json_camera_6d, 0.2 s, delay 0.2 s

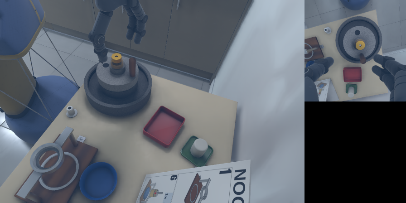R -87 -157 532, -8 60 79, 61 -60 52, 97, tips 0 -65 177, 15 54 178, -15 54 178. Camera 577, 8 -60 -80
{"arm": {"position": [-0.087, -0.157, 0.532], "rotation": [-0.789, -0.526, 0.316, 0.608, -0.601, 0.519], "gripper": 0.097, "thumb": [0.000, -0.065, 0.177], "index": [0.015, 0.054, 0.178], "middle": [-0.015, 0.054, 0.178]}}

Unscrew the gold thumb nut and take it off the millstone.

{"arm": {"position": [-0.100, -0.181, 0.539], "rotation": [-0.561, -0.689, 0.459, 0.824, -0.411, 0.390], "gripper": 0.066, "thumb": [0.000, -0.051, 0.177], "index": [0.015, 0.035, 0.178], "middle": [-0.015, 0.035, 0.178]}}
